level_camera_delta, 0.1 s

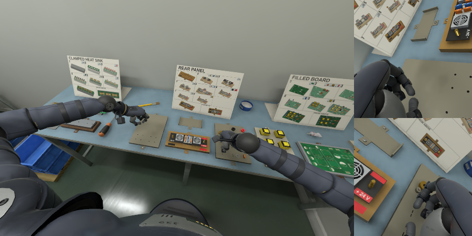R 237 570 302, -5 100 -5, 13 5 99, 13, tips 17 27 106, 18 67 108, 6 43 74, -9 40 66, -21 39 60. L -202 533 421, 0 100 0, -82 0 -57, 0, tips 18 -37 107, 18 -57 108, 6 -43 74, -10 -41 66, -22 -39 59. Base. Camera 1426, 0 76 66, 100 0 0

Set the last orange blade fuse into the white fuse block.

R549504483502500498500t500500500i500501500m500500500r500500500l500500499 L500500500t500500500i500500500m500500500r500500500l500500500
